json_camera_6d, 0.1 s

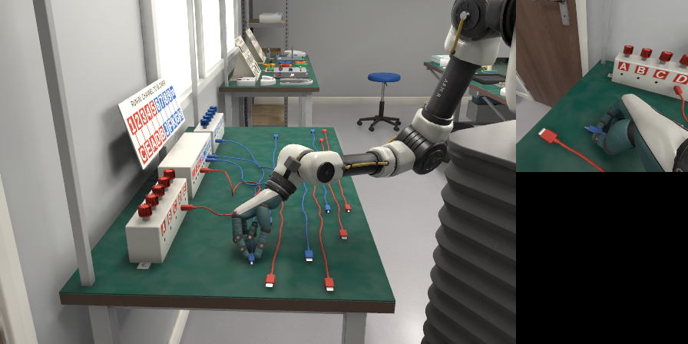R -15 168 962, 1 98 -20, -100 1 1, 1, tips 16 34 125, 16 56 126, 6 44 70, -10 40 62, -21 40 56. Base. Camera 507, -1 -94 -35
{"arm": {"position": [-0.015, 0.168, 0.962], "rotation": [-0.010, -0.201, -0.980, -1.000, 0.011, 0.008], "gripper": 0.001, "thumb": [0.016, 0.034, 0.125], "index": [0.016, 0.056, 0.126], "middle": [0.006, 0.044, 0.070], "ring": [-0.010, 0.040, 0.062], "little": [-0.021, 0.040, 0.056]}, "base": [0.000, 0.000, 0.000]}

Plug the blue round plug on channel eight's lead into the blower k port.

{"arm": {"position": [-0.015, 0.168, 0.962], "rotation": [-0.009, -0.200, -0.980, -1.000, 0.009, 0.008], "gripper": 0.000, "thumb": [0.016, 0.051, 0.119], "index": [0.019, 0.041, 0.120], "middle": [0.006, 0.044, 0.068], "ring": [-0.010, 0.040, 0.059], "little": [-0.020, 0.040, 0.055]}, "base": [0.000, 0.000, 0.000]}
